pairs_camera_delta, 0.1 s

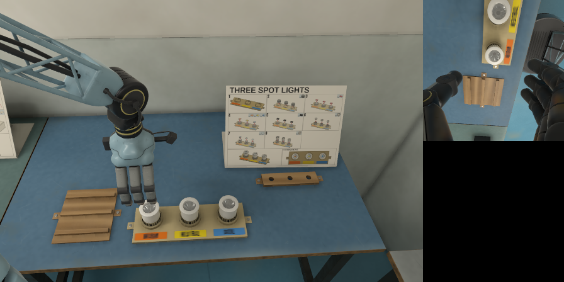R -186 96 793, -2 69 72, 11 72 -69, 110, tips 0 -67 176, 30 65 179, 0 66 178, -30 65 179. Base. Camera 873, 2 -69 -72

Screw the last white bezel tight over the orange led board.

position x=+0 y=-3 z=-3 rotation rx=-0.1 ry=+0.0 rz=+0.1 grip=+1 thumb thumb_x=+0 thumb_y=+0 thumb_z=+0 index index_x=+0 index_y=+0 index_z=+0 middle middle_x=+0 middle_y=+0 middle_z=+0 ring ring_x=+0 ring_y=+0 ring_z=+0 | base forward=+0 left=+0 turn_left=+0.0
